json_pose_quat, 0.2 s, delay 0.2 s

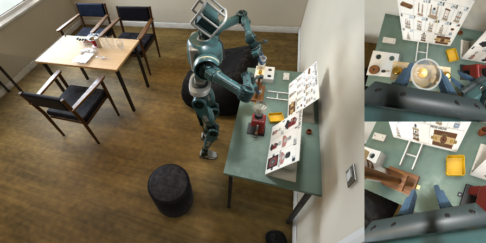R 418 -98 943, 46 17 -87, 34 -94 0, 45. L 459 75 1094, 52 -16 -84, -30 -96 0, 58. Base. Camera 149 -1460 2224, -17 63 -76, 99 11 -13
{"right": {"position": [0.418, -0.098, 0.943], "rotation": [0.045, -0.952, -0.167, -0.251], "gripper": 0.045}, "left": {"position": [0.459, 0.075, 1.094], "rotation": [0.042, 0.949, -0.144, 0.278], "gripper": 0.058}, "base": [0.000, 0.000, 0.000]}

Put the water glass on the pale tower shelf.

{"left": {"position": [0.459, 0.075, 1.093], "rotation": [0.045, 0.949, -0.147, 0.275], "gripper": 0.076}}
